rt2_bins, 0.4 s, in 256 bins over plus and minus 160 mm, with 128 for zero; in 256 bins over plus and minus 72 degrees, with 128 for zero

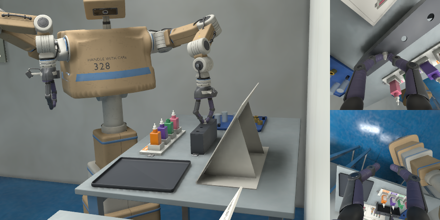R 269 -326 1071, 0 0 -100, -92 40 0, 23, tips 0 -20 146, 0 20 146. L 435 266 952, 0 0 -100, 9 -100 0, 7, tips 0 13 145, 0 -11 146. Base. Camera 1822 -567 1357, -88 41 -21, 43 90 -5

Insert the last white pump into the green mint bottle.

0 128 128 128 128 128 128 209 128 128 128 128 128 128 128 128 188 128 128 128 255 128 128 128 128 128 128 128 128 128
